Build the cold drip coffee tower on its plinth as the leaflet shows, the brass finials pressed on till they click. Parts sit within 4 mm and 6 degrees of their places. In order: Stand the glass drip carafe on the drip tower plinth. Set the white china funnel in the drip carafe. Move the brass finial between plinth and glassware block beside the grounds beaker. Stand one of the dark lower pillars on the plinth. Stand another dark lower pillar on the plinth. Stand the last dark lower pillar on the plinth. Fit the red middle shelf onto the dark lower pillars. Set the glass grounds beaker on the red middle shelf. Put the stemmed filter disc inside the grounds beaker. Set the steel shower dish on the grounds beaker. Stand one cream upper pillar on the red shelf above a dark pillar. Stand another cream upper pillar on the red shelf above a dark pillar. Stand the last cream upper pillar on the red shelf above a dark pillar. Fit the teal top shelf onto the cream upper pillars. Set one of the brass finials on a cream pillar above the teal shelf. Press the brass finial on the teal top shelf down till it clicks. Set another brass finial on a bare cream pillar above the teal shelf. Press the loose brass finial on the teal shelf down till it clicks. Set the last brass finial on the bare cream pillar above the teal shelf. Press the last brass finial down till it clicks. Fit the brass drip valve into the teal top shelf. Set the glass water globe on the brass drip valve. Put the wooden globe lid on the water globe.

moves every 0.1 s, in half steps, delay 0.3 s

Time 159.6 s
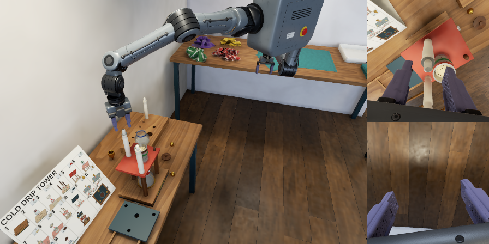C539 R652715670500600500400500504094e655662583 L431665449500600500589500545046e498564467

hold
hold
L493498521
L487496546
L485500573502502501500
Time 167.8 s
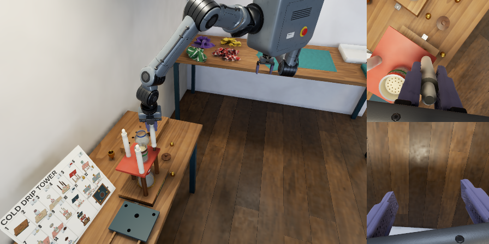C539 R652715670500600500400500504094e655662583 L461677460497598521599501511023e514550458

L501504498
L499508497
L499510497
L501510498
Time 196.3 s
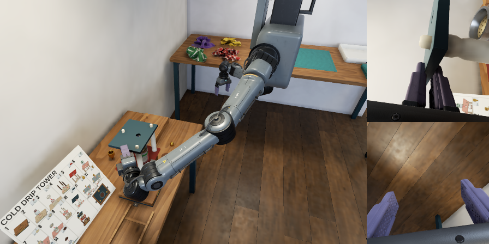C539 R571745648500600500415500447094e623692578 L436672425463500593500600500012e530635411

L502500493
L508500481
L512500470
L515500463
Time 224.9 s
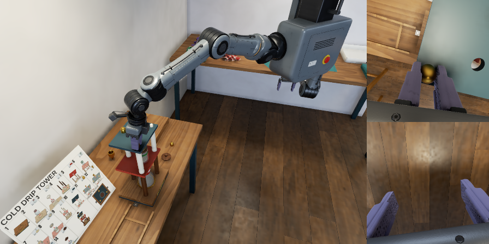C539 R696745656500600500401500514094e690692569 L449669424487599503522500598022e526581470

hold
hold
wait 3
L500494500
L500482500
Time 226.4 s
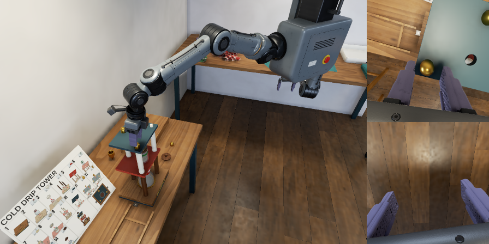C539 R696745656500600500401500514094e690692569 L449662424487599503522500598038e527577471

hold
hold
hold
hold
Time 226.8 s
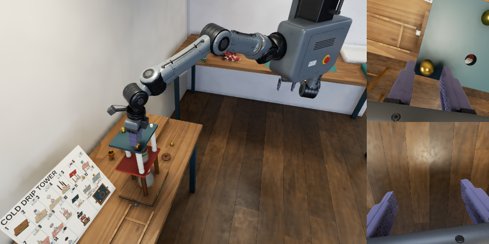C539 R696745656500600500401500514094e690692569 L449662424487599503522500598038e527577471

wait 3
L500502500
L500508498
L502512498
L502512500
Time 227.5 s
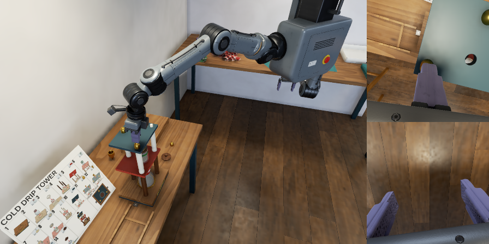C539 R696745656500600500401500514094e690692569 L449662424487599503522500598000e527577471

L500510500
L500510500
L502516502
L501520504
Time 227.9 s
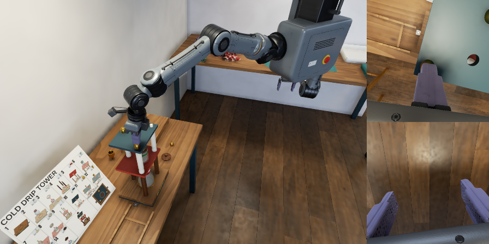C539 R696745656500600500401500514094e690692569 L450664424487599503522500598000e527578470

L503524505
L505530505500500498500
hold
L505502505
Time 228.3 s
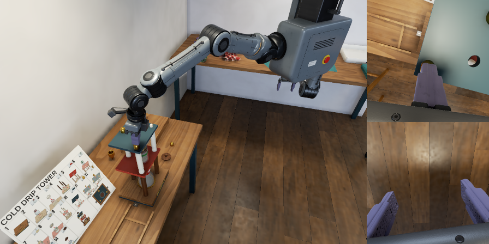C539 R695745655499600500401500514094e691692569 L449664423486599502522501598000e527578470

hold
hold
hold
hold
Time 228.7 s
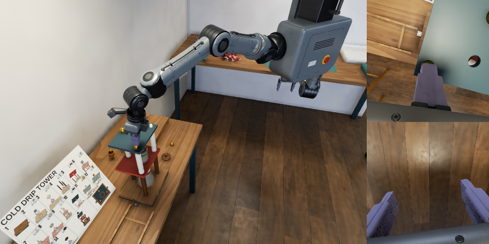C539 R695745655499600500401500514094e691692569 L449664423486599502522501598000e527579470

hold
L501490504500500500540
L501482504500500500540
L500484500500500500540
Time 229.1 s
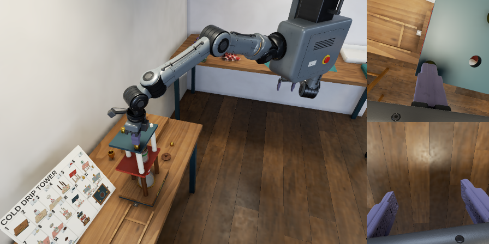C539 R696745656500600500401500514094e690692569 L449664423487599502522501598000e527579470

L500494500500500500540
L500498500500500500540
hold
hold
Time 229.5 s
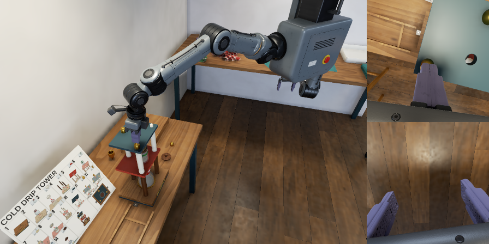C539 R696745656500600500401500514094e690692569 L450662424487599502522501598000e527577471

hold
L502490519500492500500
L504482544500482498500
L498480573502474498500
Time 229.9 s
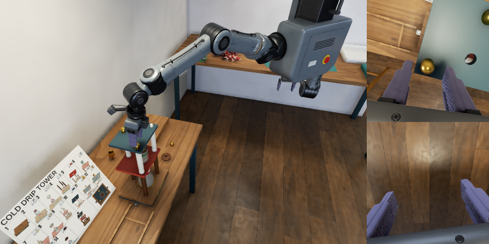C539 R696745656500600500401500514094e690692569 L450662424487599502522500598046e527577471

L493486595502468498500
L489494602501466496500
L487502604503464497500
L485510603503464497500
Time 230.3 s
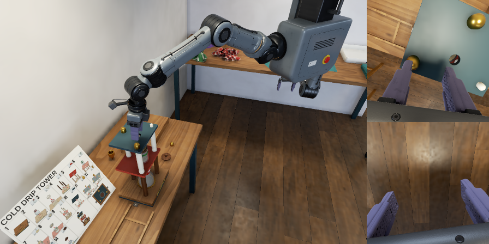C539 R696745656500600500401500514094e691692569 L450659433487599502509500600046e528569475

L487516602503464497500
L496526602503464497500
L504536599502464498500
L516548592502464498500
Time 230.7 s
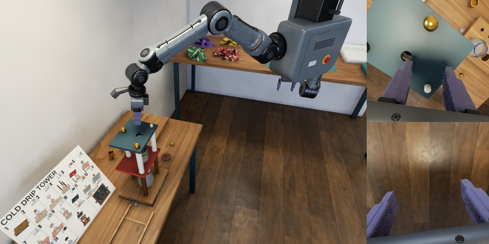C539 R696745656500600500401500514094e691692569 L447659456489599500482498598046e528562484

L527558582503464497500
L536568569503464497500
L540574558503464497500
L542582550503464497500
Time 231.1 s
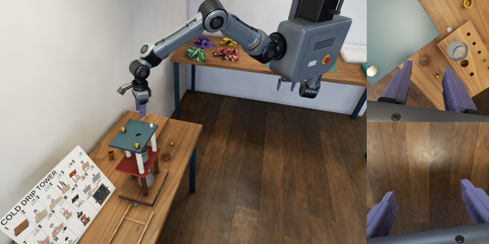C539 R696745656500600500401500514094e691692569 L448667478491600498455497589046e526561489

L541586546502464498500
L538590541500464498500
L534592540500466498500
L532594540503466497500
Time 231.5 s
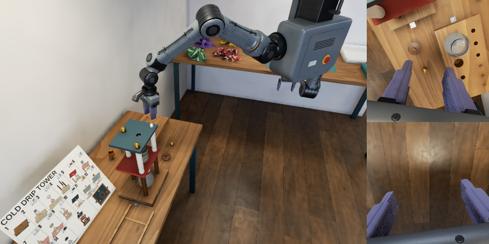C539 R696745656500600500401500514094e691692569 L455681490494600498435497576046e523567486

L531592538503464497500
L531594538502464498500
L531594538502464498500
L531594538502464498500
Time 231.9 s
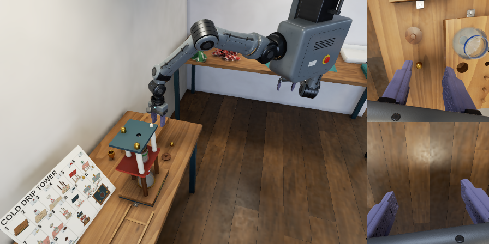C539 R696745656500600500401500514094e691692569 L463701500496600498417498555046e518580484

L528592539502464498500
L530592540500466498500
L531588538500470498500
L526572532502482498500
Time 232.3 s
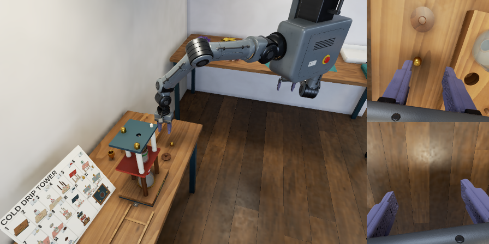C539 R696745656500600500401500514094e691692569 L471725509499600499403499526046e513598484

L517550524500494500500
L508526512
hold
hold
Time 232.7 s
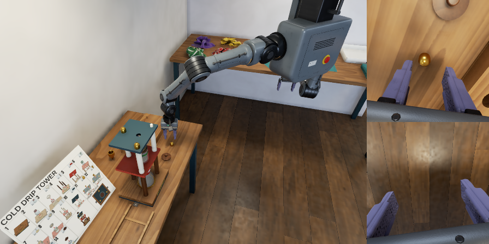C539 R696745656500600500401500514094e691692569 L477744518501600500400501505046e512616486

hold
L498514498
L498528498502500500500
L500536498
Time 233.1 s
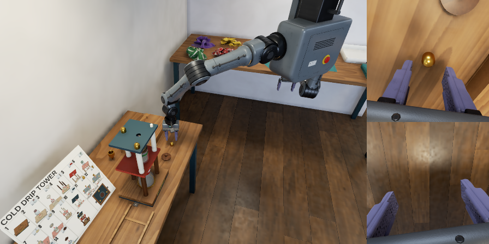C539 R696745656500600500401500514094e691692569 L478747519500600500400500504046e512620487

L500538498
L500534500
L500526500
L500514500
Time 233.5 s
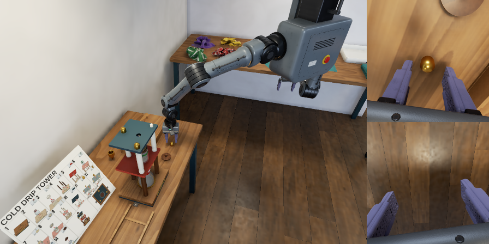C539 R696745656500600500401500514094e690692569 L478752519500600500400500504046e513624487

hold
hold
L500498500500500500465
hold
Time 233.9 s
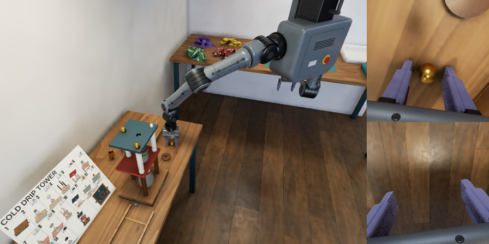C539 R696745656500600500401500514094e690692569 L478758519500600501400500504046e514630489

hold
hold
hold
hold
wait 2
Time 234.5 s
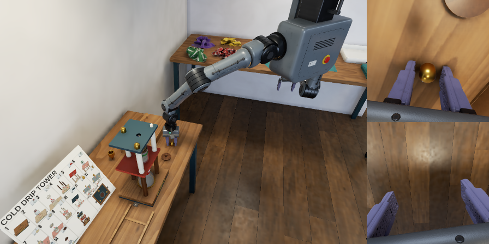C539 R696745656500600500401500514094e690692569 L478758519500600501400500504030e514629489

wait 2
L496478499
L490454498
L480426498500494500500
L476408497500486500500
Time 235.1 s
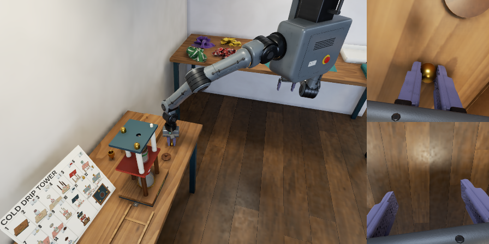C539 R696745656500600500401500514094e690692569 L478758519500600501400500504022e514629489

L475400492500478500500
L474400488500470498500
L473400482500466498500
L472402477500464500500
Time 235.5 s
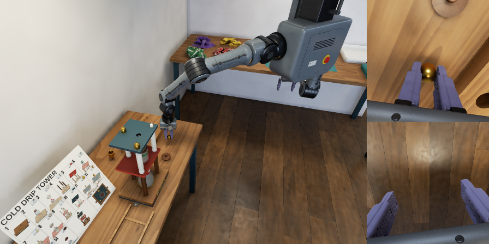C539 R696745656500600500401500514094e690692569 L474743518499600500400499499022e512616486

L474404472500464500500
L474404468500466500500
L475404464500466500500
L476406462500466498500
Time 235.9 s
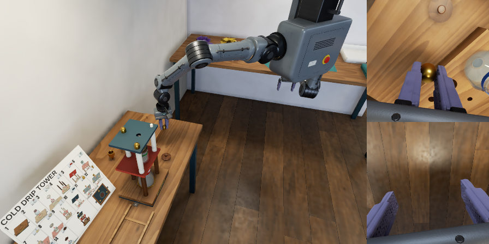C539 R696745656500600500401500514094e690692569 L468718514499600501404499471022e513598484

L479410456500466498500
L480410452500466500500
L486414444498466500500
L490420434498466500500
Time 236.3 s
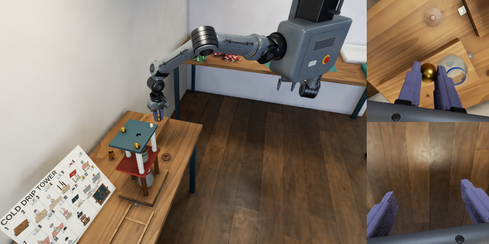C539 R696745656500600500401500514094e690692569 L463699507499600501414500449022e518583481

L492428426500466500500
L496436419500466500500
L501442414500466500500
L504448411500464500500
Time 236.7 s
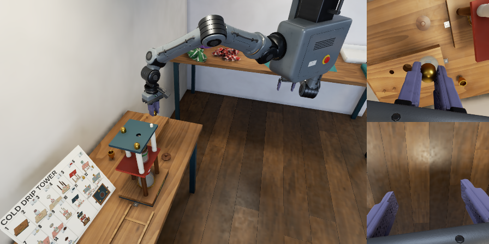C539 R696745656500600500401500514094e690692569 L460678492499600500433499426022e525572478

L504454407500466498500
L506464411500468500500
L505484431498476500500
L504504454498486500500
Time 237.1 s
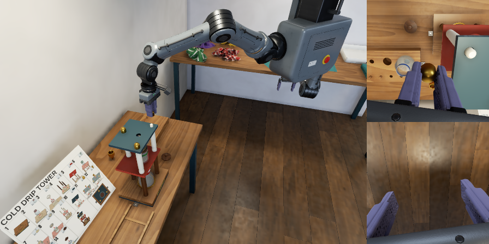C539 R696745656500600500401500514094e690692569 L460665472499600500455500411022e532567473

L501508478
hold
L500500500500500500500
hold
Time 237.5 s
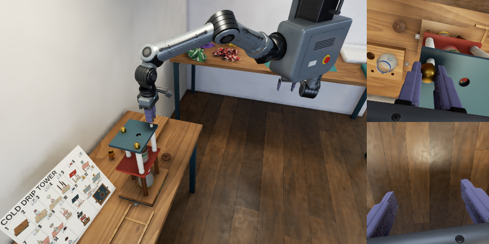C539 R696745656500600500401500514094e690692569 L461663459500600500470500405022e534567470

hold
L500504500
L498508500
L500512500
L500512500
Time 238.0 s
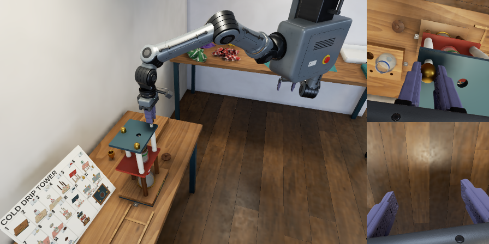C539 R696745656500600500401500514094e690692569 L461663458500600500470500405022e534567470

L500510500
L500510500
L500510500
L500510500
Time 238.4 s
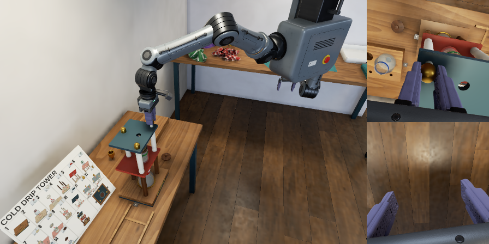C539 R696745656500600500401500514094e690692569 L461665458500600500470500405022e534568470

L500510500
L500510500
hold
hold
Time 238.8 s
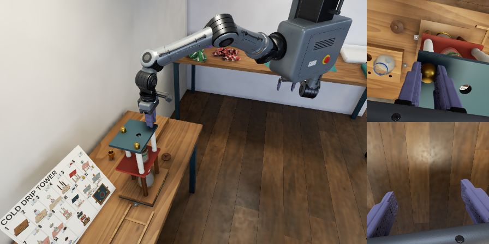C539 R696745656500600500401500514094e690692569 L461668458500600500470500405022e533569469

hold
L500500500500500500516
hold
hold
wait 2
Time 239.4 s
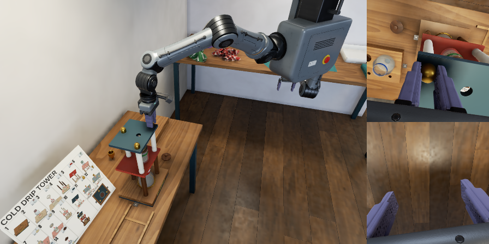C539 R696745656500600500401500514094e690692569 L461669458500600500470500405022e533570469

hold
L500494500
L500482498
L500474498
L498470498
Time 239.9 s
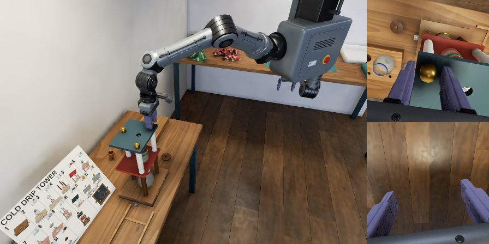C539 R696745656500600500401500514094e690692569 L461669458500600500470500405038e533570469

L500478500
L500490500
hold
hold
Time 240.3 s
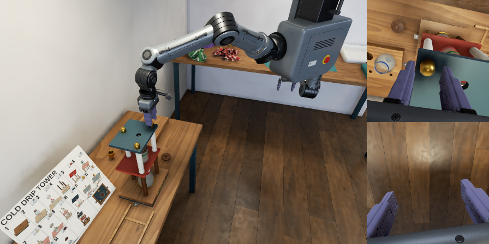C539 R696745656500600500401500514094e690692569 L461664458499600500470500405038e534568470

L500500500500500500462
hold
hold
hold
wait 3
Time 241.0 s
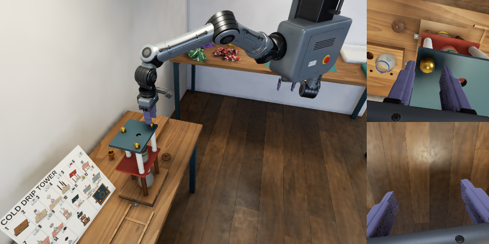C539 R696745656500600500401500514094e690692569 L461662458500600500470500405038e534567470

hold
hold
hold
L500504500
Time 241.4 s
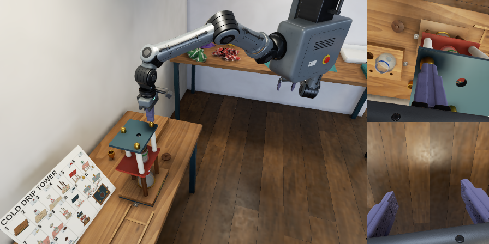C539 R696745656500600500401500514094e690692569 L461662458500600500470500405000e534567470

L500508500
L500510502
L500510502
L500510500
L500512500
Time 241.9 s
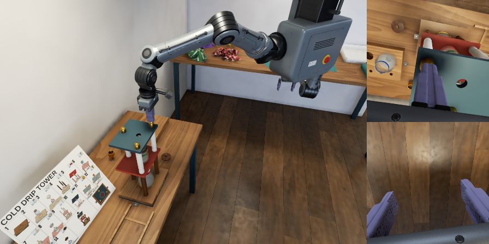C539 R696745656500600500401500514094e690692569 L461663458500600500470500405000e534567470

L502516500
L504520501
L505524503
L504502501500500500500
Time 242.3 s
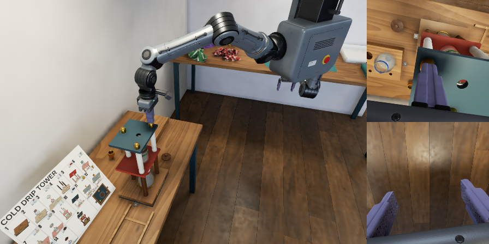C539 R696745655500600500401500514094e691692569 L461664458499600500470500405000e534568469

hold
hold
L500502502
hold
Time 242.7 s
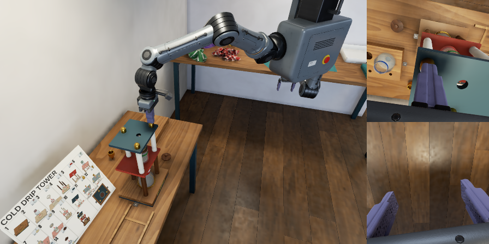C539 R696745656500600500401500514094e691692569 L461665458499600500470500405000e534568469

hold
L502488502
L502476502500500498540
L500470500500500500540
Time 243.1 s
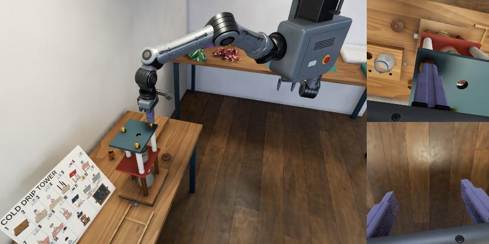C539 R696745656500600500401500514094e690692569 L461665458499600500470499405000e534568469

L498472500500500500540
L500484498500500500540
L500496500500500500540
L500500500500500500540
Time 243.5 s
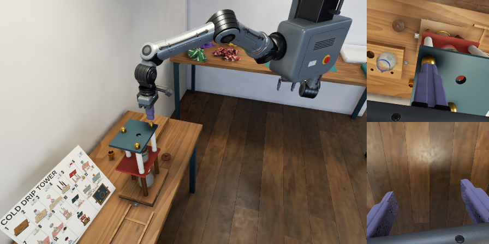C539 R696745656500600500401500514094e690692569 L461660458499600500470500405000e535566470

L500500500500500500529
hold
hold
B500501499
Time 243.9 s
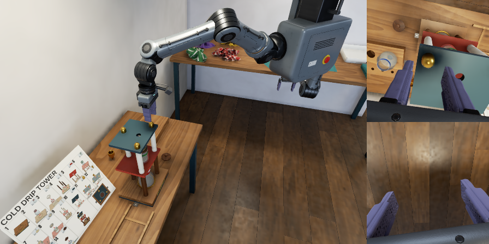C539 R696745656500600500401500514094e690692569 L461658458499600500470500405043e535565470

B501508493
B503522482
B505537470
B507548460
B509554456
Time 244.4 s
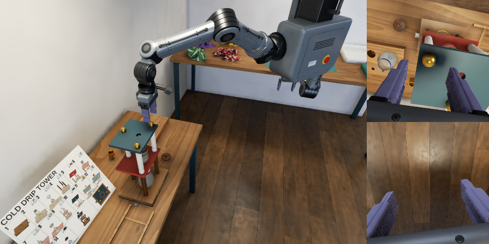C539 R697745655500600500401500515094e690692568 L460659459500600500469500405058e533565471

B509554456
B507549459
B505538467
B504525479
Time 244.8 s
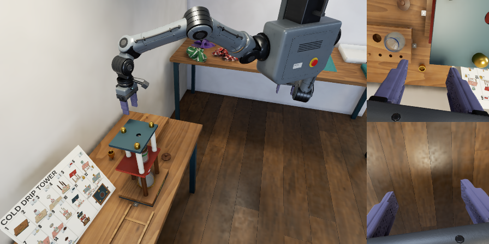C539 R689745643499600500403500526094e673692557 L432658475499600500459500409058e507565478

B502510492
hold
hold
hold
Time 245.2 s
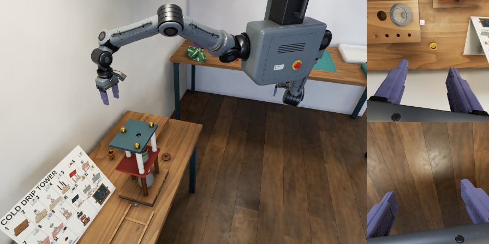C539 R682745632499600500407499535094e658692549 L409658492499600500449499414058e485565488

hold
hold
hold
hold
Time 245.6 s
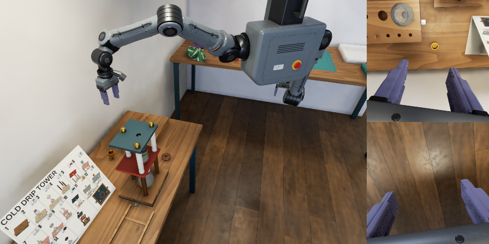C539 R683745633500600500407500536094e658692549 L410658493499600500449500414058e485565488

hold
L488518504500508500500
L476540506500518500500
L472562502500526500500
